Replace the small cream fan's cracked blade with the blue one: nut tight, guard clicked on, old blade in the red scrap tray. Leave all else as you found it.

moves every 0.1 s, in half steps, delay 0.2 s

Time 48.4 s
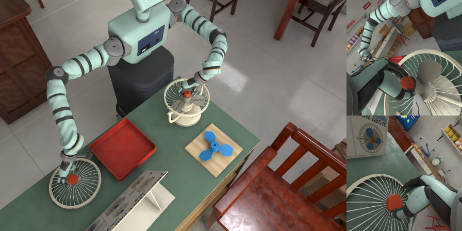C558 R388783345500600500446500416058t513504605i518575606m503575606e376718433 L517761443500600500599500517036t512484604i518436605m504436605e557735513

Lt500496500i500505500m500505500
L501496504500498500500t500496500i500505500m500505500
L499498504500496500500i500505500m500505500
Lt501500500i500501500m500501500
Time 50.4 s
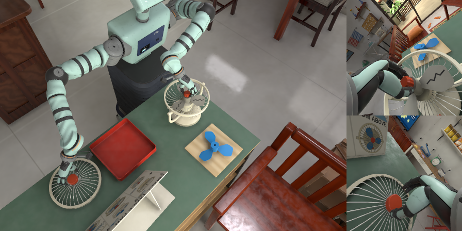C558 R388783345500600500446500416058t513504605i518575606m503575606e376718433 L517761443499600500402499519023t513479604i518444605m503443605e531695510

L499496504501490498500
hold
hold
Lt501495499i499504499m500502499
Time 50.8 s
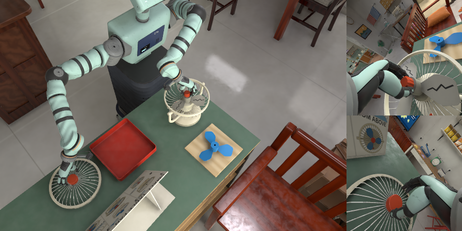C558 R388783345500600500446500416058t513504605i518575606m503575606e376718433 L517761443500600500400500502023t512479604i518444605m503443605e526696508

L499496504500502500500t499500500i500501500m500501500
Lt500501500i500499500m500499500
L501496504500510500500t500502500i500499500m500498500
L501496504500548500500t500502500i500498500m500498500
L498498506500588500500t500503500i500498500m500497500
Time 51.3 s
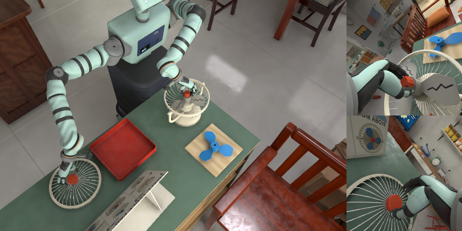C558 R388783345500600500446500416058t513504605i518575606m503575606e376718433 L517761443500600500400500504026t512480604i518442605m503441606e527696508

L500498506499606502500t500504500i500495500m500496500e611542534
L501498504499608502500
L501498504499608502500
L501496504499610502500i499499500
